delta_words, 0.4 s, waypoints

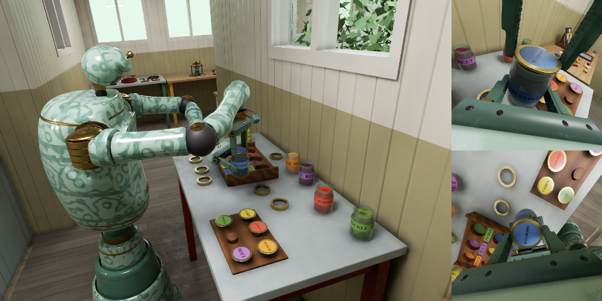R 25 424 995, 0 100 1, -55 1 -83, 62. L 24 493 998, 78 35 -52, -55 0 -83, 67. Base. Camera 662, -2 40 92, 100 6 0

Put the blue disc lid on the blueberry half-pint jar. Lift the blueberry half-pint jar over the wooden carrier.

R down 3 away 1 tipaway 0 open 26 L up 3 tipaway 0 close 12
